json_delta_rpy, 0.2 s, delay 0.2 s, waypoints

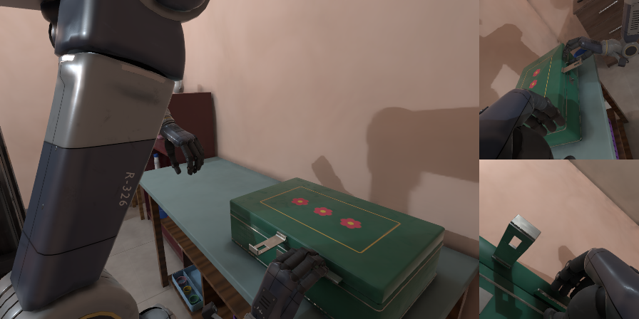R 342 -191 112, 100 -1 -7, 7 0 100, 24, tips 15 27 124, 21 66 126, 4 66 126, -12 67 121, -27 69 109. L 272 204 224, 6 -16 -99, -33 93 -17, 41, tips 15 -19 124, 21 -75 125, 4 -75 125, -12 -75 122, -28 -77 109. Base. Camera 6 -454 450, 55 79 -28, 81 -58 -3

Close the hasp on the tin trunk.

{"right": {"position": {"x": -22.0, "y": -0.1, "z": 5.1}, "rotation": {"roll": 0.1, "pitch": 0.9, "yaw": 0.0}, "grip": 0.27, "thumb": {"thumb_x": 0.1, "thumb_y": -0.6, "thumb_z": 0.1}, "index": {"index_x": 0.0, "index_y": 1.6, "index_z": -0.1}, "middle": {"middle_x": 0.0, "middle_y": 0.4, "middle_z": 0.0}, "ring": {"ring_x": 0.0, "ring_y": 0.5, "ring_z": 0.0}, "little": {"little_x": 0.0, "little_y": 0.5, "little_z": 0.0}}, "left": {"position": {"x": 0.3, "y": -0.8, "z": 0.2}, "thumb": {"thumb_x": 0.2, "thumb_y": -0.1, "thumb_z": 0.0}, "index": {"index_x": 0.0, "index_y": -0.1, "index_z": 0.0}, "middle": {"middle_x": 0.0, "middle_y": 0.6, "middle_z": 0.0}, "ring": {"ring_x": 0.0, "ring_y": -0.1, "ring_z": 0.0}, "little": {"little_x": 0.1, "little_y": 0.4, "little_z": 0.0}}, "base": {"forward": 0.0, "left": -0.1, "turn_left": 0.0}}
